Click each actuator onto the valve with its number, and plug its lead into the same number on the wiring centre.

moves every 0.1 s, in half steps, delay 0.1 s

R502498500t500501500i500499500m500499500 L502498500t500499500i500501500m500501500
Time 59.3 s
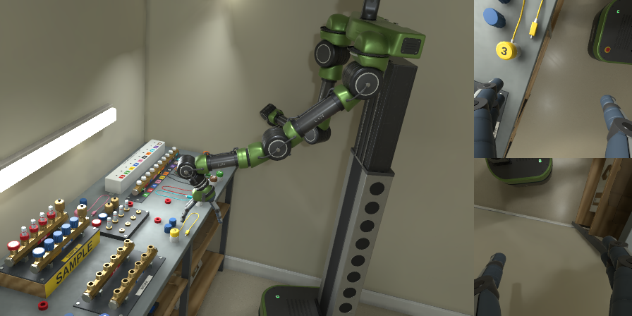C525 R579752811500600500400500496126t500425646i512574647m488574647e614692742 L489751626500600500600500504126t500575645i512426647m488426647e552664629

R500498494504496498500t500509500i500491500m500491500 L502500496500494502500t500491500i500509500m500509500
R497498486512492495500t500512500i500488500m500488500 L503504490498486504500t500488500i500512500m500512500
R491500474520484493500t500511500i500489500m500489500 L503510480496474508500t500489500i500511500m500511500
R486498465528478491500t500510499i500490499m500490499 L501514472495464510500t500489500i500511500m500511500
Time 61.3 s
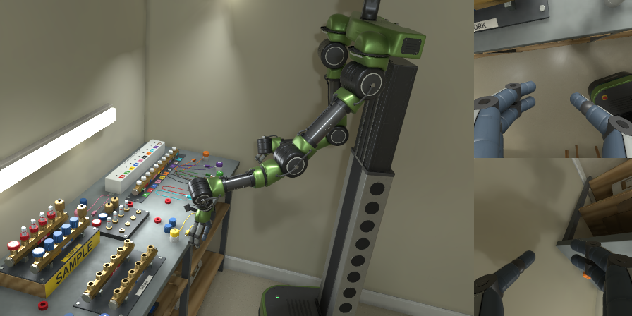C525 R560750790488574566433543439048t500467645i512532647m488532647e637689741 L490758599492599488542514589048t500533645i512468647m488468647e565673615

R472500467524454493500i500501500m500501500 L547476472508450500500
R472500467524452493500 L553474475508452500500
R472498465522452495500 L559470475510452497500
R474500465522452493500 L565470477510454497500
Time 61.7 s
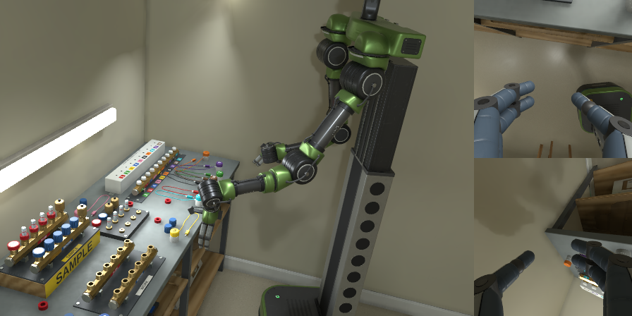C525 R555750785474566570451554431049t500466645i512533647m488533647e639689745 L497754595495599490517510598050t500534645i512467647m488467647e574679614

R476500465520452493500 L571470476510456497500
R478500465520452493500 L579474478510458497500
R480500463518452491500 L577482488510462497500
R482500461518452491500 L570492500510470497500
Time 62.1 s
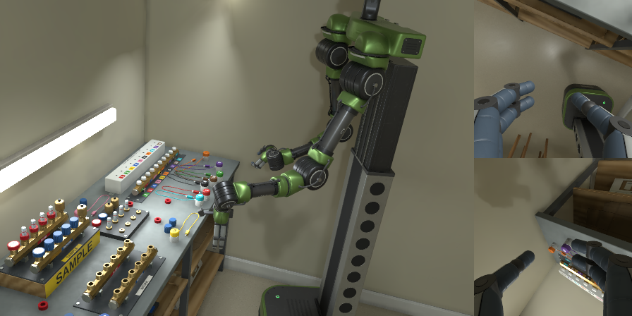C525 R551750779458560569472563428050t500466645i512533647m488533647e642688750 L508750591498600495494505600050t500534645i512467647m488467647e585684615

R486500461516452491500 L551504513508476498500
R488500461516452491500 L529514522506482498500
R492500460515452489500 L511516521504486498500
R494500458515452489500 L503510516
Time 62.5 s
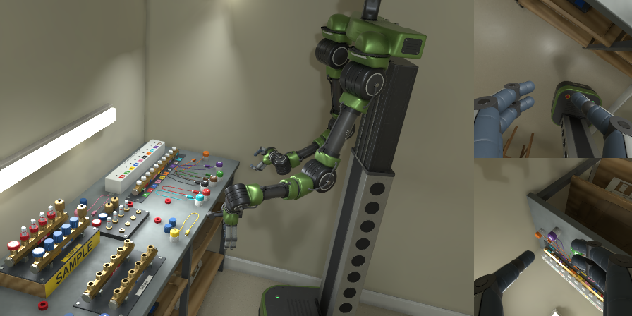C525 R548750773445556561493570429050t500466645i512533647m488533647e645686754 L516751593500600499481501598050t500534645i512467647m488467647e594687617

R498500458513452487500
R504500456513450487500
R508500458513450487500
R512500455513450487500
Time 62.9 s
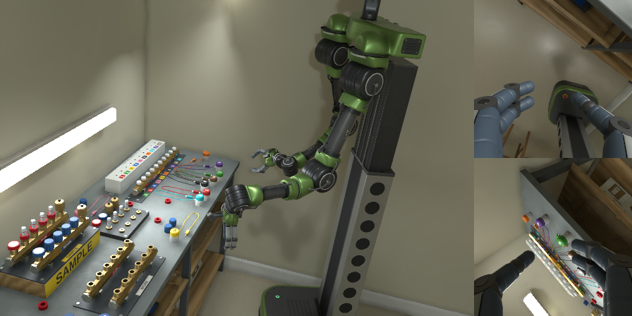C525 R547750766434556550516575436050t500466645i512533647m488533647e649684760 L515752594500600500478500598050t500534645i512467647m488467647e595688618

R516502457513452485500
R520502457513452485500
R522502459513454485500
R526502459513454483500
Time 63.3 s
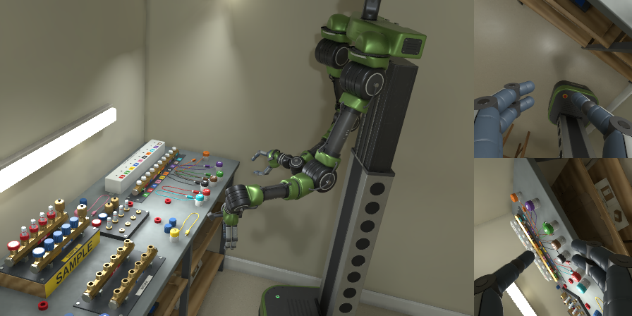C525 R549750759427558536536578449050t500466645i512533647m488533647e653680767 L516752594500600500478500598050t500534645i512467647m488467647e595688618

R526502459511454481500
R528500458511452481500
R530502458513452481500
R530502458513454481500
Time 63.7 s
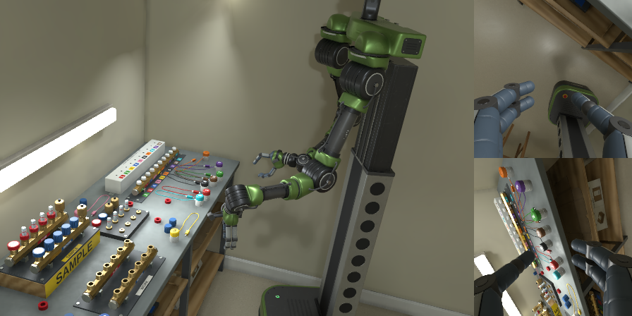C525 R553751752426563522555576465050t500466645i512533647m488533647e657676773 L516752594500600500478500598050t500534645i512467647m488467647e595688618

R530502456513454479500
R528500454513456479500
R526500455515456477500
R523500451515456477500
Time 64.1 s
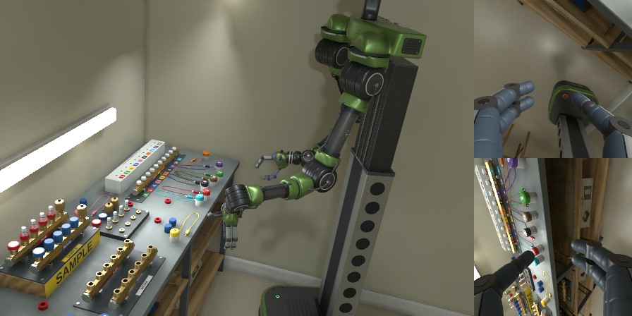C525 R557751745429570510569571486050t500466645i512533647m488533647e663671776 L516752594500600500478500598050t500534645i512467647m488467647e595688618

R519500451515456477500e559482437
R515500451515458477500e550488431
R512500455515462479500e539494436
R506500464513468481500e524498453
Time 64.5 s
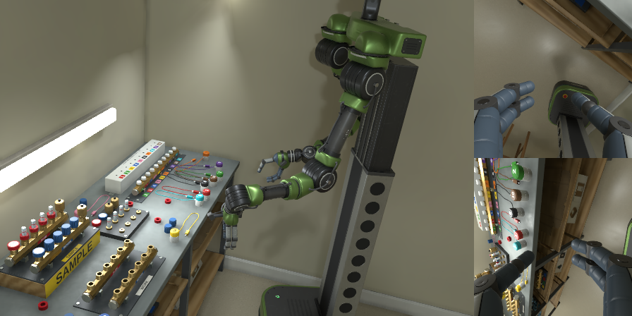C525 R559752738437578501577563508050t500466645i512533647m488533647e670668769 L516752594500600500478500598050t500534645i512467647m488467647e595688618

R503500474509478487500
R501500484
hold
hold
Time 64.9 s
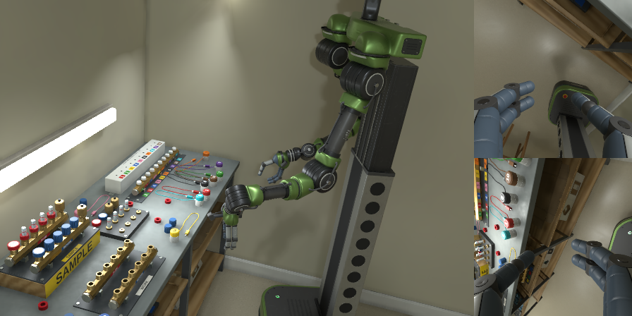C525 R560752734442582498580557520050t500466645i512533647m488533647e673668764 L516752594500600500478500598050t500534645i512467647m488467647e595688618

hold
hold
hold
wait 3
B501499499
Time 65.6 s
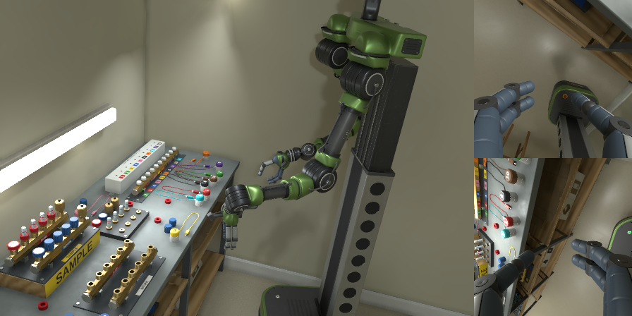C525 R560752734443582498580557521050t500466645i512533647m488533647e673668764 L516752594500600500478500598050t500534645i512467647m488467647e595688618

B505496496
B513489491
B523481484
R496502506 L496500506 B532473477
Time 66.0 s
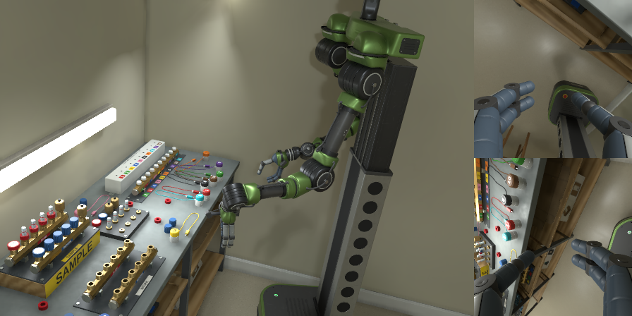C525 R558751737442582499580557520050t500466645i512533647m488533647e672668766 L512752598500600500480500598050t500534645i512467647m488467647e591688620

R492504508498500498500 B539466472
B545461468
B548458465
B550456463
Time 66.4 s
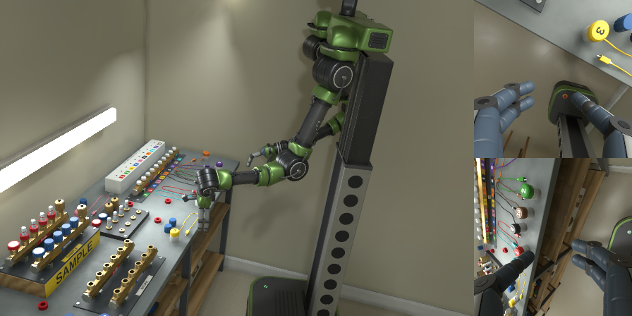C525 R545752758443582503582556512050t500466645i512533647m488533647e662668776 L486752624500600500488500599050t500534645i512467647m488467647e571688637

B550455463
B550456464
B547459466
B543463469
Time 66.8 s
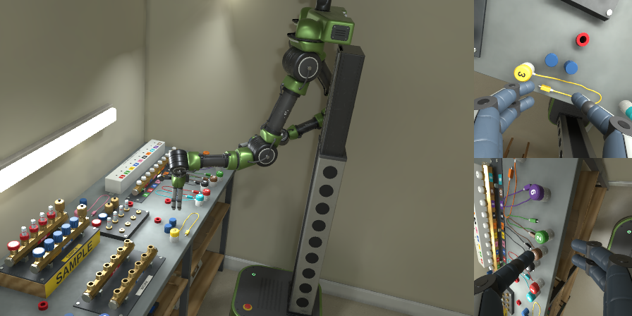C525 R531752786444582509583556503050t500466645i512533647m488533647e650668791 L459752659500600500499500600050t500534645i512467647m488467647e544688663

B536468473
B529475478
B521482485
L506498494 B512490492
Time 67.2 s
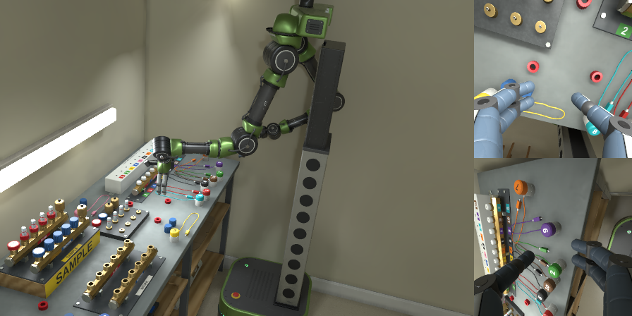C525 R524752806445582513583556497050t500466645i512533647m488533647e642668803 L442752685500600499507501600050t500534645i512467647m488467647e527688684

hold
hold
hold
hold
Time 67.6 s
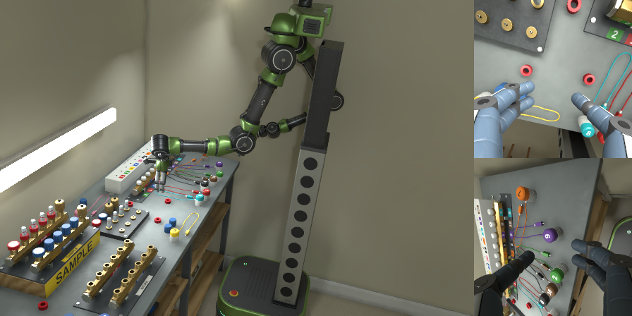C525 R524752808444582514582557497050t500466645i512533647m488533647e641668805 L441752687500600500507500600050t500534645i512467647m488467647e524688688

hold
hold
hold
hold
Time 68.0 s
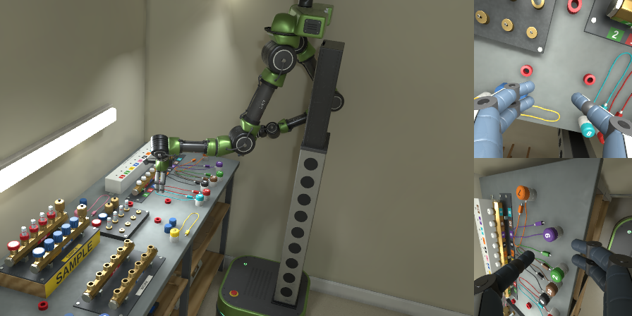C525 R523752808445582514583556497050t500466645i512533647m488533647e640668805 L441752687500600500507500600050t500534645i512467647m488467647e523688687

hold
hold
R502502500 L502502500
R502514500e500516500 L502514500e500514500
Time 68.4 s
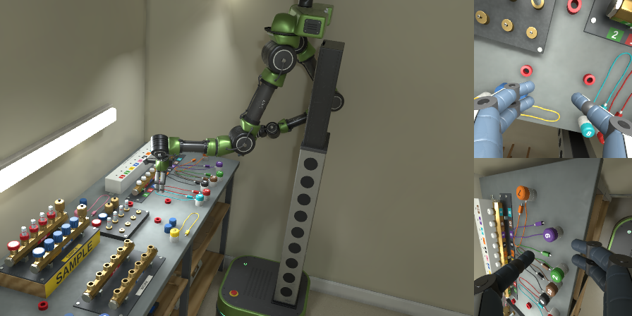C525 R523752808444582514582556497050t500466645i512533647m488533647e640668805 L441752687500600500507500600050t500534645i512467647m488467647e523688688

R500532500e500534500 L500532502e500532500
R500552500e498550502 L500552500e500548500
R502566500e494560502 L502566500e498556500
R502568500e496562502 L502566500e500558500
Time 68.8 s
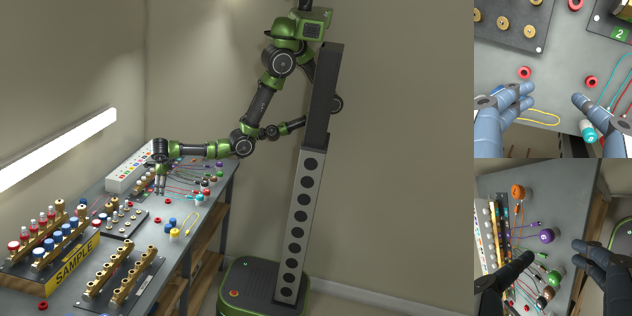C525 R523757808444582514583556497050t500466645i512533647m488533647e640672805 L441757687500600500507500600050t500534645i512467647m488467647e523691688

R502564500e498560500 L502562500e500558500
R502558500e500558500 L502558500e500558500
R502554500e502556500 L502552500e500558500
R502542500e506552498 L502542500e502558500
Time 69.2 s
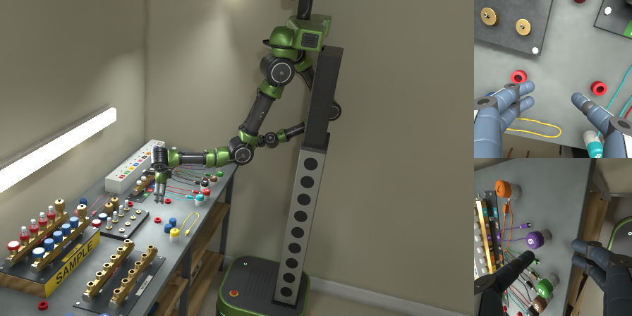C525 R523767808444582514582556497050t500466645i512533647m488533647e640681805 L441767687500600500507500600050t500534645i512467647m488467647e523700688

hold
hold
hold
hold
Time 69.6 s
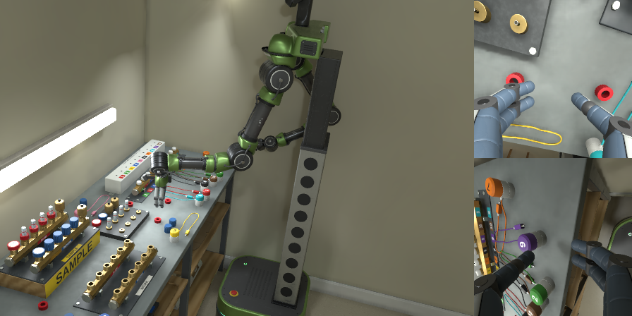C525 R523771808445582514583556497050t500466645i512533647m488533647e640688805 L441771687500600500507500600050t500534645i512467647m488467647e523707688

L517498513496494498500
L536494528494488498500
L559490547490480497500
L575488560488474497500
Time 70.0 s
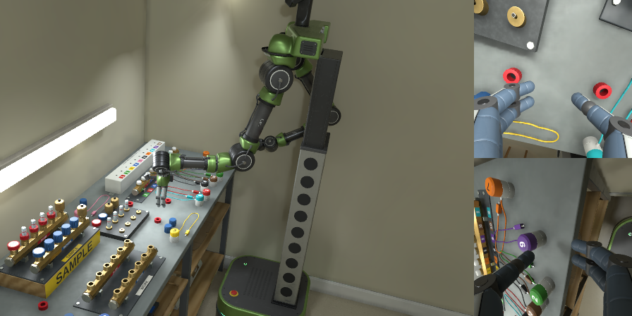C525 R523771808445582514583556497050t500466645i512533647m488533647e640688805 L443771689501600498504502600050t500534645i512467647m488467647e525708688

L588486569488470499500
L592484575488468499500
L596484577492466500500
L596484577494466502500
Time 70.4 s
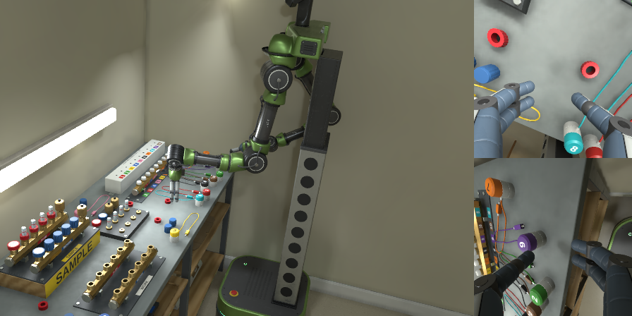C525 R523771808444582514582556497050t500466645i512533647m488533647e640688805 L456769700503600491488509599050t500534645i512467647m488467647e540711692

L598484575498466504500
L598484575500466504500
L598484577504466504500
L598484577508466506500
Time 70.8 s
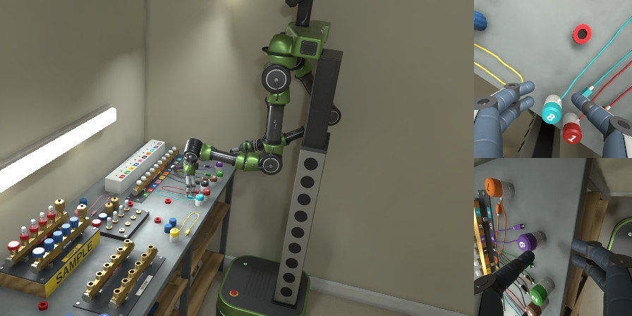C525 R523771808444582514582556497050t500466645i512533647m488533647e640688805 L471766712503599490470511595050t500534645i512467647m488467647e558711693

R500500500 L596484575510468505500
L594486571512470505500
L579488560514476505500
L563490547512482503500
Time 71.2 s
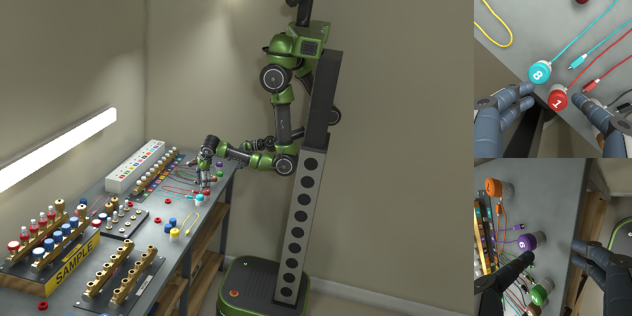C525 R523771808444582514582556497050t500466645i512533647m488533647e640688805 L485764724502600495454505589050t500534645i512467647m488467647e573709687

L540494530510488503500
hold
hold
hold
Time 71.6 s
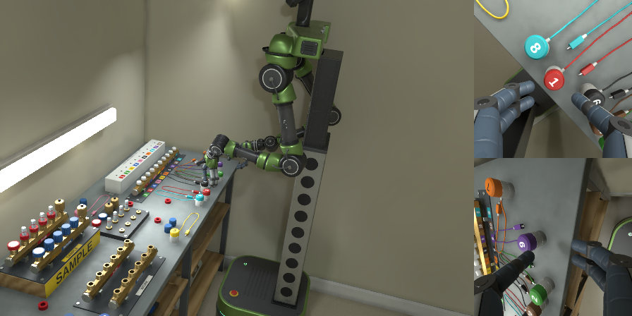C525 R523771808444582514582556497050t500466645i512533647m488533647e640688805 L492763729500600500449500586050t500534645i512467647m488467647e580706681

R500500500
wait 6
L492520498
L488540495500502500500
L486558495
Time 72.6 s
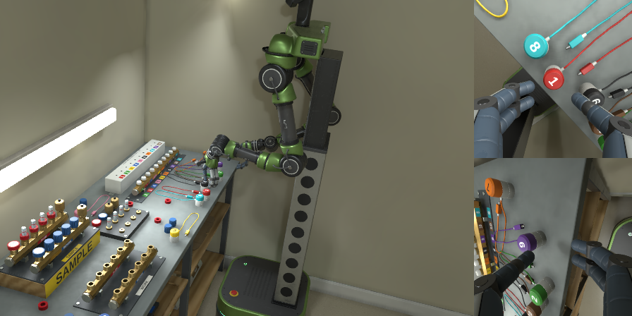C525 R523771808444582514582556497050t500466645i512533647m488533647e640688805 L492764729500600500448500586050t500534645i512467647m488467647e581706681

L490564495
L494560498
L498550498
L498534498498500500500
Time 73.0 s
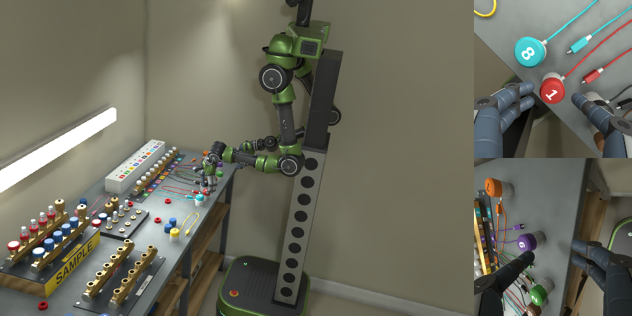C525 R523771808444582514582556497050t500466645i512533647m488533647e640688805 L490773728500600500449500586050t500534645i512467647m488467647e579707683

hold
hold
L500502500t500496500i500504500m500504500
Lt500489500i500512500m500512500
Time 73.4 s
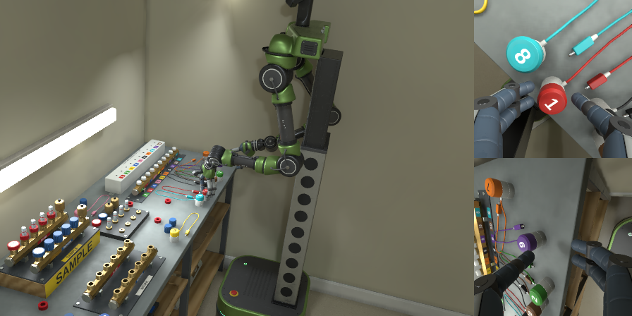C525 R523771808444582514582556497050t500466645i512533647m488533647e640688805 L490777728500600499449500586050t500534645i512467647m488467647e578707683

Lt500488500i500512500m500512500
Lt500495500i500504500m500504500
Lt500491497i500507498m500507498
Lt500476490i500517494m500519493
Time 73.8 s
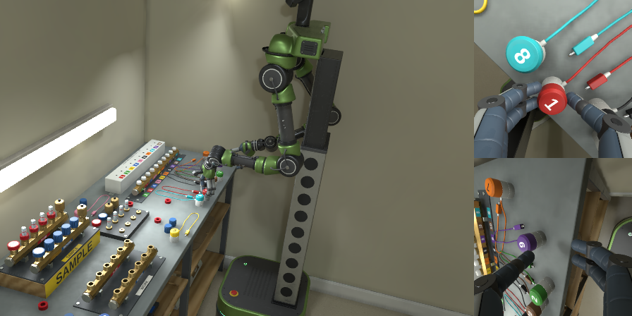C525 R523771808444582514582556497050t500466645i512533647m488533647e640688805 L490777728500600499449501586033t500525646i512476647m488475647e578707683

Lt500464481i500529488m500530487
Lt500464480i500530487m500532486
Lt500465480i500531486m500534485
Lt500466481
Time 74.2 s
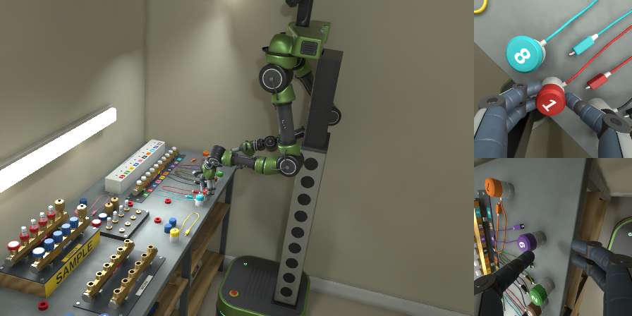C525 R523771808444582514582556497050t500466645i512533647m488533647e640688805 L490777728500600499449501586028t500521643i512478646m488476646e578707683

hold
hold
L498474502
L494446504
L481414511
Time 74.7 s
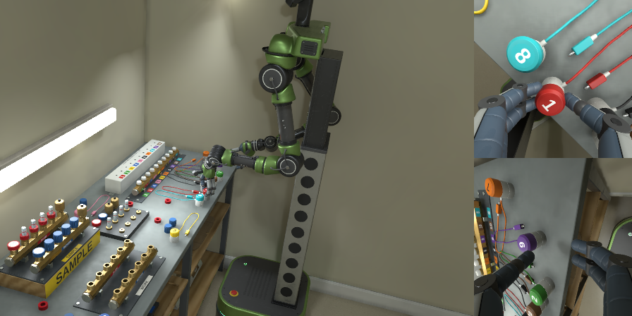C525 R523771808444582514582556497050t500466645i512533647m488533647e640688805 L490775728500600499449501586027t500521643i512478646m488476646e578707683

L465392520500500498500
L445382527498500498500
L432382532
L414392535498500498500
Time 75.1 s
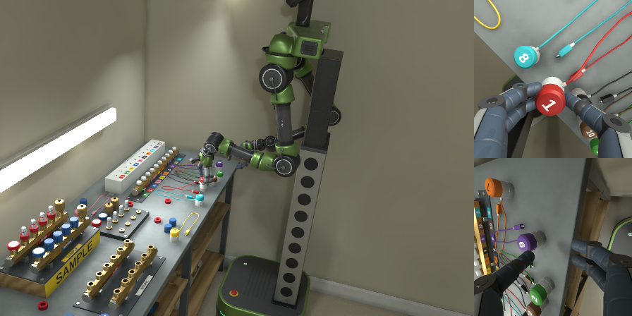C525 R523771808444582514582557497050t500466645i512533647m488533647e640688805 L484760731500600499449501586027t500521643i512478646m488476646e574708684

L400404533498500498500
L386422532498500498500
L373442527498500498500
L365468521498498498500
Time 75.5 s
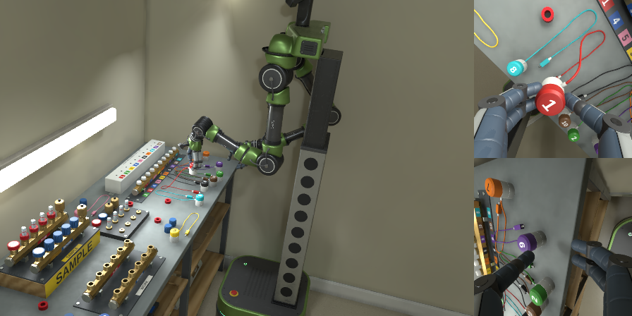C525 R523771808444582514582556497050t500466645i512533647m488533647e640688805 L469745736501600498449502586027t500521643i512478646m488476646e557711691

L361492515498500498500
L360516509498500498500
L362532505498500500500t500466482m500534484
L364546499498500500500
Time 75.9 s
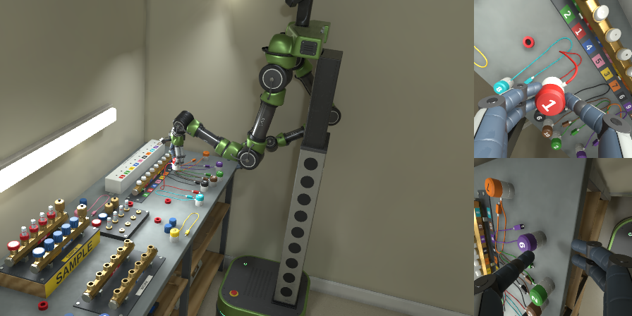C525 R523771808444582514582556497050t500466645i512533647m488533647e640688805 L447745739503600497449504586027t500521643i512478646m488476646e536710698

L368554495
L370556495
L376552495498498500500
L392536498
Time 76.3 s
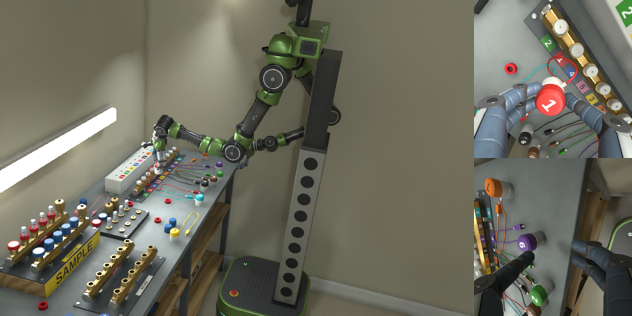C525 R523771808445582514583556497050t500466645i512533647m488533647e640688805 L426753738504600496449506586027t500521643i512478646m488476646e518706702

L414520499
L446508501
L472500501
hold
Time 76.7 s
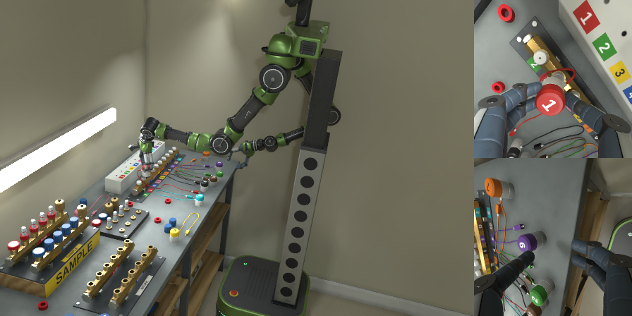C525 R523772808445582514583556497050t500466645i512533647m488533647e640688805 L413757738504600495448507585027t500521643i512478646m488476646e504699705

hold
hold
Lt500467483i500532485
L500502500
L496512500
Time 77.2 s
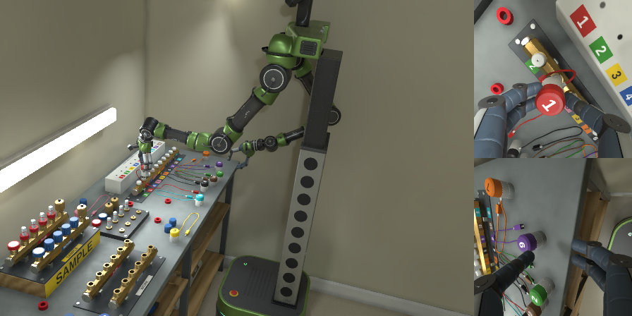C525 R523771808444582514583556497050t500466645i512533647m488533647e640688805 L412756738504600495448506585027t500521643i512478646m488476646e503698705

L490524503
L490536503
L494542502
L498548500
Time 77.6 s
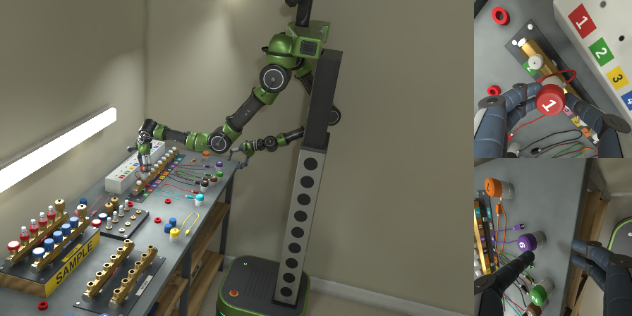C525 R523771808444582514583556497050t500466645i512533647m488533647e640688805 L411760739504600495448506585027t500521643i512478646m488476646e502697705

L502548500
L504540498
Lt500465481i500530487m500532487
hold
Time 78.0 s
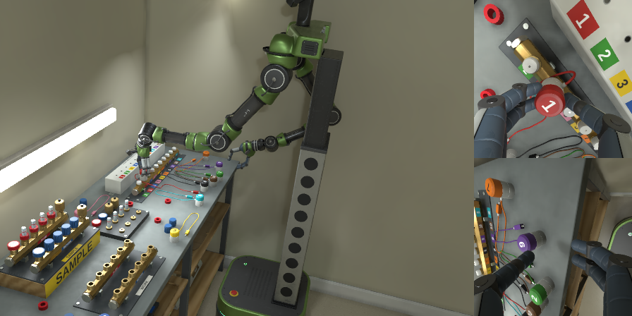C525 R524771808444582514582557497050t500466645i512533647m488533647e640688805 L411763739503600495448506585027t500520643i512477646m488475646e500696706

L502534498
L502524498
L502512496
L502502496
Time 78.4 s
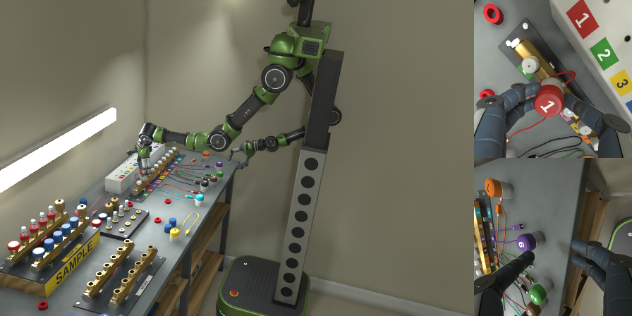C525 R524771808444582514582557497050t500466645i512533647m488533647e640688805 L411763739503600495448506585027t500519642i512477645m488474646e500696706

L502494496
L502492498
hold
hold
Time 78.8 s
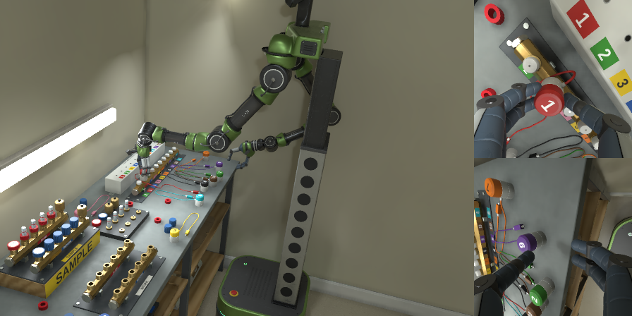C525 R523772808445582514583556497050t500466645i512533647m488533647e640688805 L411763739504600495448507585027t500520642i512477646m488475646e501697706

L502494498
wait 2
L502498498t500473487i500524491m500526491
L502500500t500490497i500508498m500509498
Lt500501500i500499500m500499500
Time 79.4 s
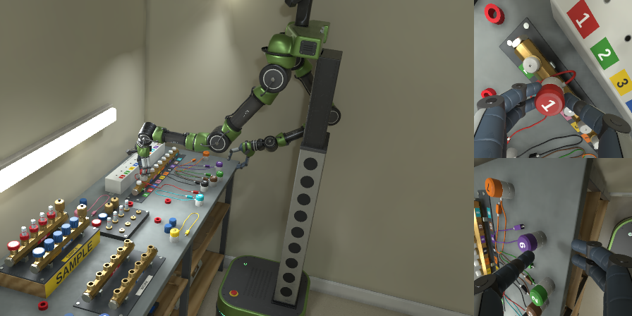C525 R523771808445582514583556497050t500466645i512533647m488533647e640688805 L411763739504600495448506585028t500521643i512477646m488475646e501697706

Lt500502500i500498500m500498500
Lt500503500i500497500m500497500
Lt500503500i500496500m500496500
Lt500507501i500494500m500495500
Lt500507502m500497500
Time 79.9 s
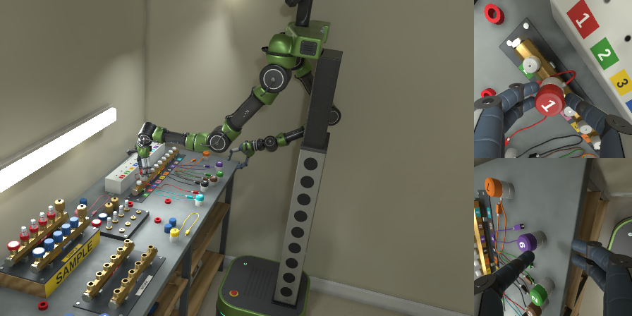C525 R523771808445582514583556497050t500466645i512533647m488533647e640688805 L411763739504600495448506585036t500525643i512473646m488471647e501697706

Lt500506502
hold
hold
Lt500501500
hold
L502498498t500501500
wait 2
L502470500
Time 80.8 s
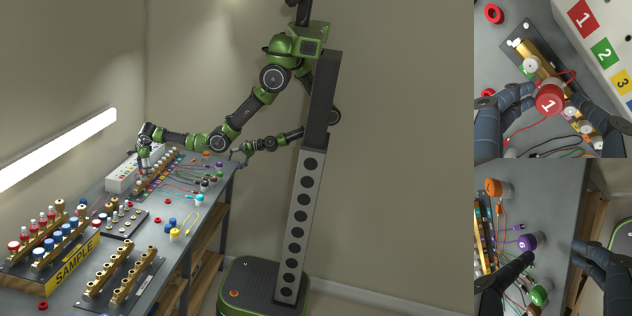C525 R523771808445582514583556497050t500466645i512533647m488533647e640688805 L411763739504600495448506585047t500532645i512468646m488468647e501697706

L504444500500502498500
L516426499501504490500
L532428500503506482500t500496500i500504500m500504500
L564450501503506472500t500488500i500511500m500512500
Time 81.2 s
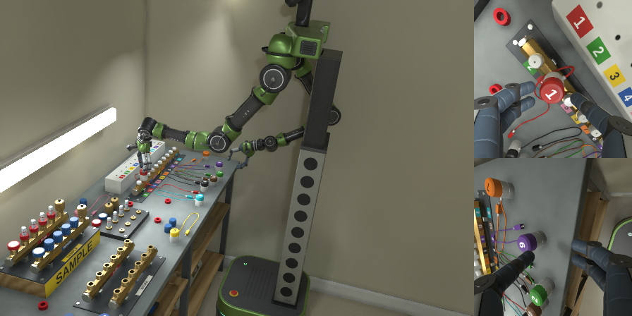C525 R523771808445582514583556497050t500466645i512533647m488533647e640688805 L412756739506600495450507586047t500532645i512468646m488468647e501697706

L592478501504508466500i500511500m500512500
L620512502504510460500t500499500i500501500m500501500
L634534503506510458500t500490497i500508498m500508498
L640552503506512458500t500497500i500503500m500503500
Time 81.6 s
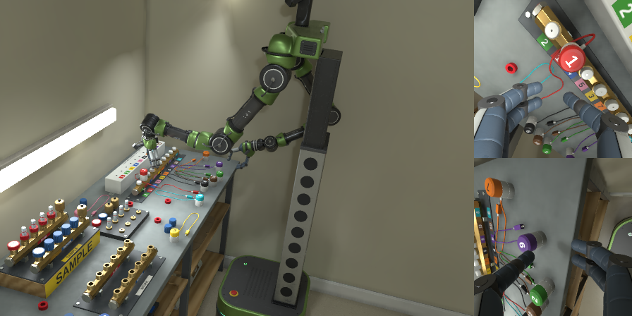C525 R523772808445582514583556497050t500466645i512533647m488533647e640688805 L426753739523597497455513588030t500524645i512476646m488477647e504699705

L642562505506510458500
L640566503506510458500t500498500i500501500m500502500
L640568503506510456500t500485494i500511497m500512496
L640566503506510456500t500496499i500502500m500503499
